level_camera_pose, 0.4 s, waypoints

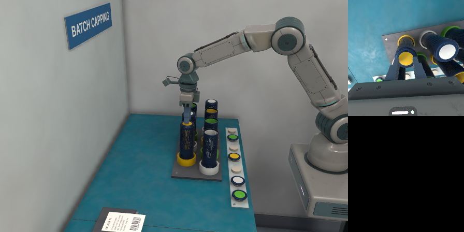R 56 541 1115, 0 100 -1, 20 1 98, 30. Base. Camera 756, 0 43 90, 100 0 0
R514635529500600499520501598030 B500500500

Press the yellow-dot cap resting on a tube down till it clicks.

R514636529500600499520500598026
